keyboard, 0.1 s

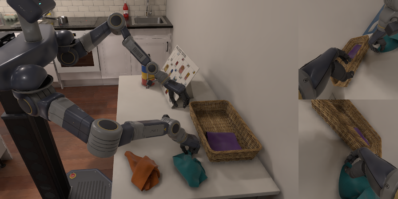R 188 751 678, 1 100 0, 94 -1 33, 6, tips 16 39 122, 23 60 124, 6 60 124, -10 41 59, -22 40 53. L 164 612 871, 29 94 -17, -80 34 49, 33, tips 15 -23 124, 24 -71 126, 6 -71 126, -10 -40 66, -22 -39 60. Base. Camera 1604, 0 55 83, 100 0 0

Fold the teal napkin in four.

R> z3 thumb 1 5 -1 index 0 -1 0 middle 0 -3 -1 ring 0 0 -2 little 0 1 -1
